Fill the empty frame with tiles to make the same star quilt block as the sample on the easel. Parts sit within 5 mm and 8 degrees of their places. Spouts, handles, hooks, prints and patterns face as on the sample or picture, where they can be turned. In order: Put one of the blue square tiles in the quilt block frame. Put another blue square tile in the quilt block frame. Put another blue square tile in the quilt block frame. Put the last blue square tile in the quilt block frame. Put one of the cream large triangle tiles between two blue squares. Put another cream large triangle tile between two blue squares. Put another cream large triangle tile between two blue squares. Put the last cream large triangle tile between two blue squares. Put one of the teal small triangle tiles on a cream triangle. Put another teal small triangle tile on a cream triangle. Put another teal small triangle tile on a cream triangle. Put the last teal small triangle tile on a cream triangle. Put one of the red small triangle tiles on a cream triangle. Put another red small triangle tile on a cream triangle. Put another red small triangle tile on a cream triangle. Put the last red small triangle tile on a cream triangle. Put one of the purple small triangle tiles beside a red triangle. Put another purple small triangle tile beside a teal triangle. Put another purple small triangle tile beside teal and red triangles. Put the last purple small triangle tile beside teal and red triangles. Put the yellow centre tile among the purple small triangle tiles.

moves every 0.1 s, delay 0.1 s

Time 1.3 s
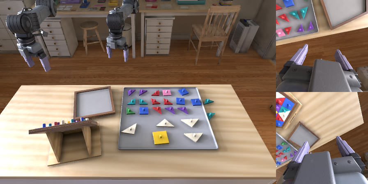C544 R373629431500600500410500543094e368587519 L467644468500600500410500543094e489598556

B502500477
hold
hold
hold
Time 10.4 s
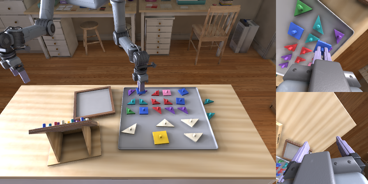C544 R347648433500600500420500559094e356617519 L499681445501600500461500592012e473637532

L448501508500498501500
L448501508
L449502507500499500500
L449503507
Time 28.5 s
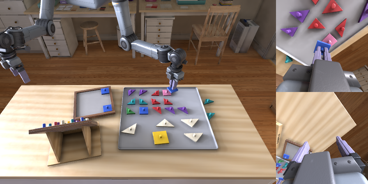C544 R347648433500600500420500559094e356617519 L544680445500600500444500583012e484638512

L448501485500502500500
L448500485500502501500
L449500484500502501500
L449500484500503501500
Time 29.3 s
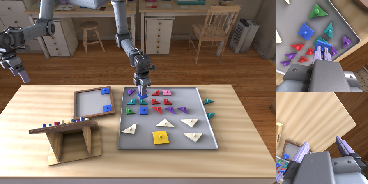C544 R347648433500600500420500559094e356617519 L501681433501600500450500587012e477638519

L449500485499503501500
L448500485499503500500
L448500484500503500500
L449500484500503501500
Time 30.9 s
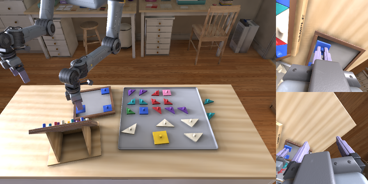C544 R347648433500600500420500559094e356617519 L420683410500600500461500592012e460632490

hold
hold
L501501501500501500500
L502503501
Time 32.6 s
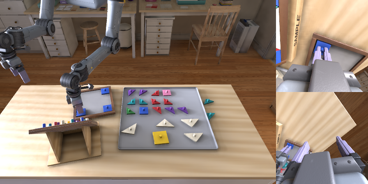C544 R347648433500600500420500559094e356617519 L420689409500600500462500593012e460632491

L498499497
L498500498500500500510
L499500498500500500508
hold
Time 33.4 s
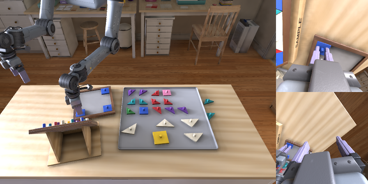C544 R347648433500600500420500559094e356617519 L419689408500600500462500593020e459632490

hold
L500497500
L500494500
L503492501
L507491501500501500507
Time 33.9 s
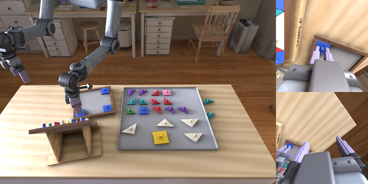C544 R347648433500600500420500559094e356617519 L420687409500600500462500593020e460632490

L516491501500502500500
L525491502500503500500
L537494503500505499500
L545497503500507499500
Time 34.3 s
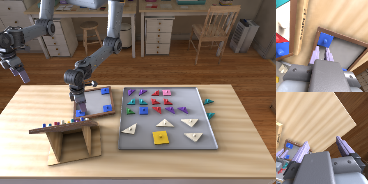C544 R347648433500600500420500559094e356617519 L433683409500600499469501595027e465634494

L550499504501509500500
L552500504501510500500
L552500504500511500500
L552500504500511500500
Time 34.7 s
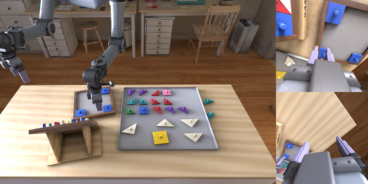C544 R347648433500600500420500559094e356617519 L454683411500600500482500598027e470636500

L552501504500511500500
L553501504500511499500
L552502504500511499500
L552503504500511500500
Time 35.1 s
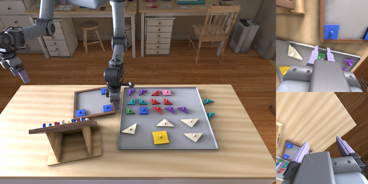C544 R347648433500600500420500559094e356617519 L480684413500600500501500600027e473637502

L553505504500511500500
L551505503500510499500
L546505503500508499500
L539505503500506500500
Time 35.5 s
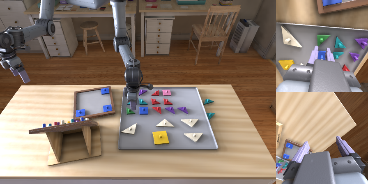C544 R347648433500600500420500559094e356617519 L499686414500600500514500599027e476636501

L529504502500505500500
L519502501
L509501501500501500500
hold
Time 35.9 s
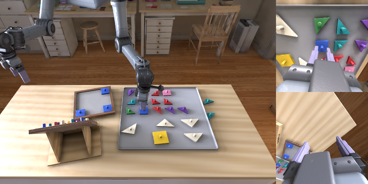C544 R347648433500600500420500559094e356617519 L509687415499600500519500598027e479636499

L500500500
hold
L500501500
L500506500
L500511500
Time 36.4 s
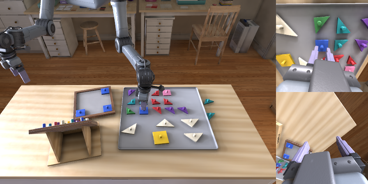C544 R347648433500600500420500559094e356617519 L509688415500600500519500598027e479636499

L500512501
L500511501500500500473
L499507500
L499503499
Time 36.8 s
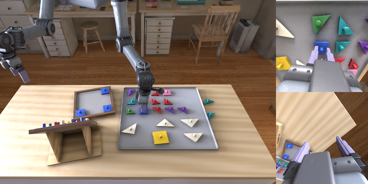C544 R347648433500600500420500559094e356617519 L509693415500600500519500598027e480636500

L500501499
hold
hold
hold
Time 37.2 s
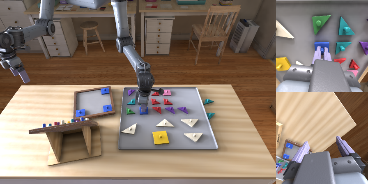C544 R347648433500600500420500559094e356617519 L509693415500600500519500598012e480636500

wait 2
L500494500
L498488501
L493484502
L487481504
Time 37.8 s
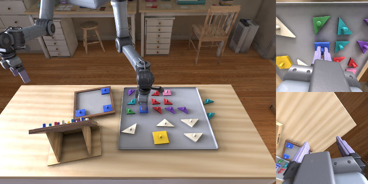C544 R347648433500600500420500559094e356617519 L507687415500600500519500598012e478636500

L478481507e491503512
L469484510500499500500e490504517
L461489513500498500500e488503519
L455494514500497500500
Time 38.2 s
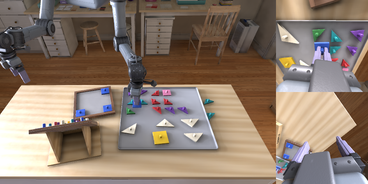C544 R347648433500600500420500559094e356617519 L494681419500600500518500598012e474638507

L452497514500497500500
L452499514500497500500
L452500515500497500500
L452501515500496501500
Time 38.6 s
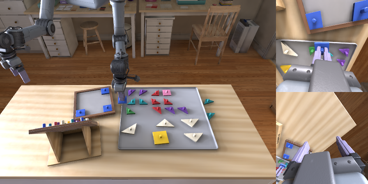C544 R347648433500600500420500559094e356617519 L473680426501600499513501599012e472638516

L451501515501495501500
L452500514501495501500
L453500514500496500500
L452500515500496500500
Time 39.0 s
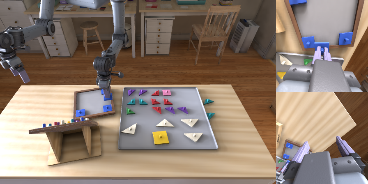C544 R347648433500600500420500559094e356617519 L448681434501600500505500600012e472638520

L452501515500496501500
L451502514500497501500
L451503514500497500500
L453503514500497500500
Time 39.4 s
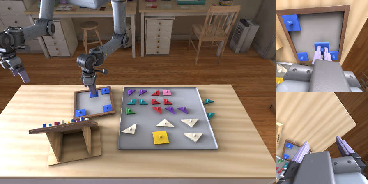C544 R347648433500600500420500559094e356617519 L427682440501600500500500600012e473638518

L459503512500498501500
L465503511
L474502508500499501500
L483501505500499500500
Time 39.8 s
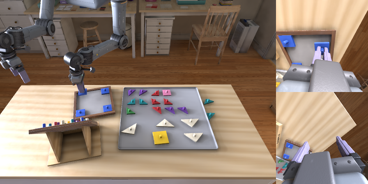C544 R347648433500600500420500559094e356617519 L413683445500600499497501600012e470638515

L492500502
hold
hold
hold
hold
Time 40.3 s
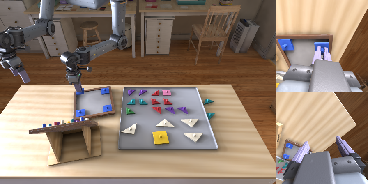C544 R347648433500600500420500559094e356617520 L412683445500600500497500600012e469638515

L500506500
L500513500
L500514500
L500512500
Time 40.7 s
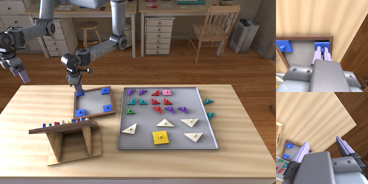C544 R347648433500600500420500559094e356617519 L412688445500600500497500600012e470638515

L499510501
L499507501
L498504501
L498502501500500500510
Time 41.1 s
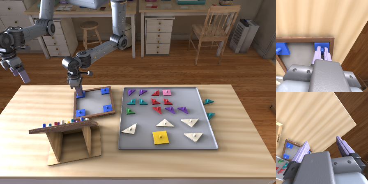C544 R347648433500600500420500559094e356617519 L411690446500600500497500600012e470638515

L499500501500500500508
L499500501
hold
hold
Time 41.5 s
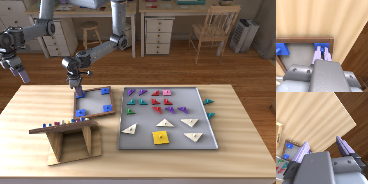C544 R347648433500600500420500559094e356617519 L411690446500600499497501600020e470638515

hold
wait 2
L500497500
L501493500
L503490499
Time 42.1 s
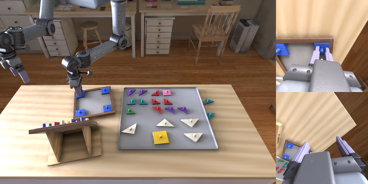C544 R347648433500600500420500559094e356617519 L411689446500600499497501600020e470638515

L506489497500500500507
L514489494
L523490490
L534493486
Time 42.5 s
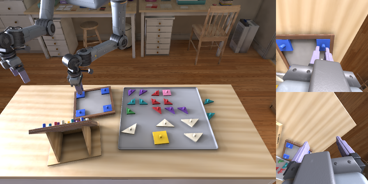C544 R347648433500600500420500559094e356617519 L416685444500600499497501600020e471638516

L542496482
L546498480
L548500480
L549500479
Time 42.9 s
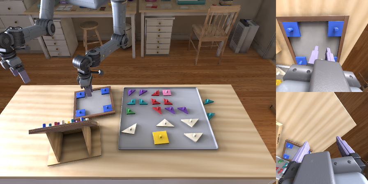C544 R347648433500600500420500559094e356617519 L437683434500600500498500600027e471638518

L548500479
L548500479
L548500479
L548500479
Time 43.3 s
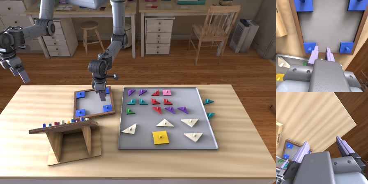C544 R347648433500600500420500559094e356617520 L459683425500600500497500600027e471638514

L549500479
L549500479
L548499479
L548499479
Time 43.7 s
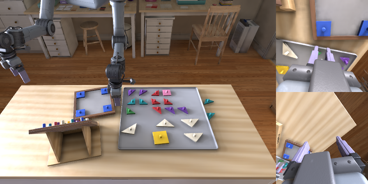C544 R347648433500600500420500559094e356617520 L478683417500600500498500600027e472637505

L549500479
L549500480
L549500480
L548502479
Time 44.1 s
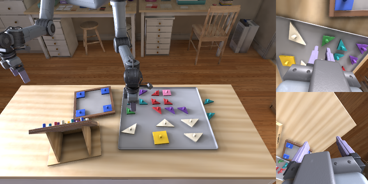C544 R347648433500600500420500559094e356617520 L499683407500600500498500600027e479634493

L548503479
L548504480
L547505480
L543505481
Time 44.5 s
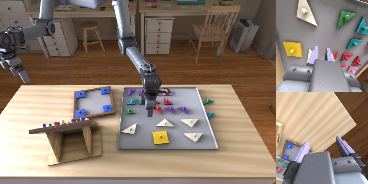C544 R347648433500600500420500559094e356617520 L521685398500600500498500600027e491627481

L537504484
L527503489
L517503493
L508502496
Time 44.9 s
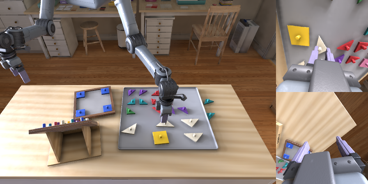C544 R347648433500600500420500559094e356617520 L535687392500600500497500600027e500620473

hold
hold
hold
L499506500
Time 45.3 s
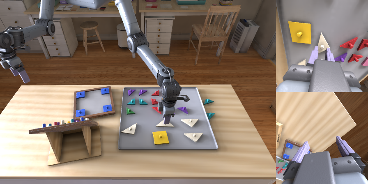C544 R347648433500600500420500559094e356617520 L537687391500600500497500600027e500620473

L499511500
L500512501
L501511500500500500473
L500507500e499500498
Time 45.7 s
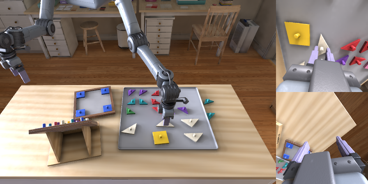C544 R347648433500600500420500559094e356617519 L537692391500600500497500600027e501619472

L500503499e497501499
hold
L500500500
hold
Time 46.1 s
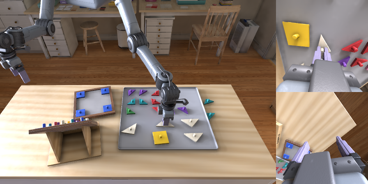C544 R347648433500600500420500559094e356617519 L536693391500600500497500600012e500619472

hold
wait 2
L500494500
L499488500
L494484501
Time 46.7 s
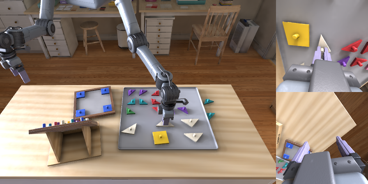C544 R347648433500600500420500559094e356617519 L536691391500600499497501600012e500620472

L487482503
L477482505501499500500
L469483506501498500500
L460488508500498500500
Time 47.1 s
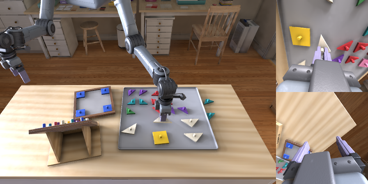C544 R347648433500600500420500559094e356617519 L529683393500600500496500600012e493625477

L454494510500497501500
L451498510501497501500
L451499509501496500500
L451500509500495500500
